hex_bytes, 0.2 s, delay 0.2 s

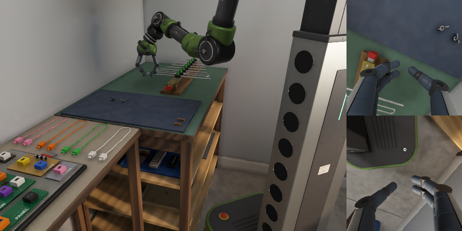R 600 706 1056, -5 99 11, -37 -12 92, 30, tips 0 -24 146, 12 23 147, -12 23 147. L -119 344 1212, 0 100 1, -100 0 -5, 17, tips 0 17 146, 12 -17 147, -12 -17 147. Base. Camera 1260, 0 42 91, 100 0 0

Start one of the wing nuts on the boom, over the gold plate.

800800800800800800C328008008008008008008008008008709308008067FF6FFE45800800800800800800800800800800800800
